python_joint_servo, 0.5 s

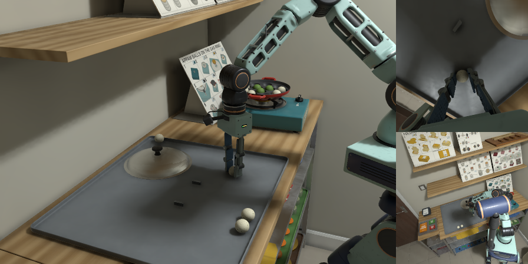R joints -16 44 48 105 -41 51 -1, 331 381 34, 0 0 -100, 100 -10 0, 33. Torso joints 353. Base. Camera -445 1084 595, 74 -55 -39, -60 -80 -2
arm.servo_j([-0.277, 0.760, 0.844, 1.824, -0.721, 0.898, -0.011])
arm.gripper.move(0.033)
torso.move(0.353)
base.move(0.000, 0.000, 0.000)

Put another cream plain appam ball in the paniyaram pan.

arm.servo_j([-0.256, 0.719, 0.877, 1.816, -0.679, 0.940, -0.038])
arm.gripper.move(0.032)
